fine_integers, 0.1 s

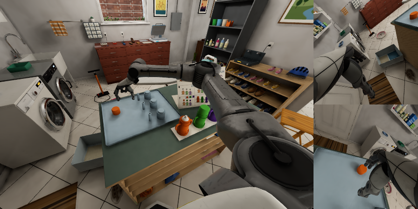R 720 -108 159, -2 0 -100, 47 88 -1, 79, tips 11 4 134, 26 99 136, 7 98 135, -11 44 71. L 425 525 250, 0 0 -100, -100 0 0, 104, tips 9 10 133, 25 -112 135, 6 -113 135, -11 -113 131. Base. Head -27 40. Camera 130 -37 578, 68 -35 -65, -45 -89 0
71997,-10828,15874,-7614,-30308,143,7861,1094,385,13380,2594,9899,13561,695,9832,13525,-1059,4375,7084,42497,52483,24983,22232,-22196,-54,10370,877,990,13309,2490,-11247,13484,649,-11256,13531,-1138,-11329,13127,0,0,0,-4717,6993

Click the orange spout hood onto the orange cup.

75862,-5872,13760,-7517,-30443,62,7919,1057,363,13375,2593,9976,13557,694,9891,13525,-1061,4373,7093,42510,52499,24984,22218,-22188,-32,10370,877,990,13310,2490,-11247,13484,649,-11256,13531,-1138,-11329,13127,0,-1,-1,-4713,6993
